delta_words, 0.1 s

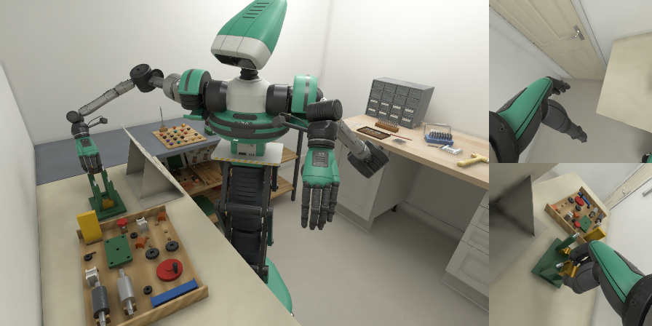R -631 608 1044, -4 100 5, 63 7 -78, 23, tips 14 28 124, 21 66 125, 4 66 125, -13 65 122, -27 64 109. L 152 397 516, 0 100 0, 19 0 98, 96, tips 15 12 123, 21 -106 124, 4 -106 125, -13 -107 122, -28 -104 102. Base. Camera 1631, 1 48 88, 100 -2 0

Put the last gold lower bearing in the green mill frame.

R right 1 down 6 tipaway 0 close 15t500530488i500481494m501491496r501493497 L right 0 B500500500
